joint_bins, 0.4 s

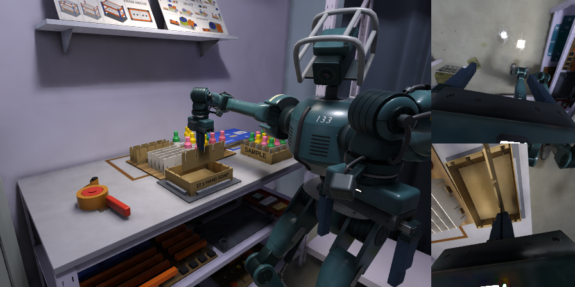R joints 102 74 -85 121 -80 104 33, 360 -324 182, 0 -3 -100, -25 97 -3, 2. L joints -24 122 28 95 119 -88 19, 426 406 239, 0 0 -100, 0 -100 0, 110. Torso joints 324. Base. Camera 774 610 512, -44 -85 -29, -89 46 0

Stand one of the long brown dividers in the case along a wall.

122 122 127 140 127 118 146 0 128 128 128 128 128 128 128 255 128 128 128 128
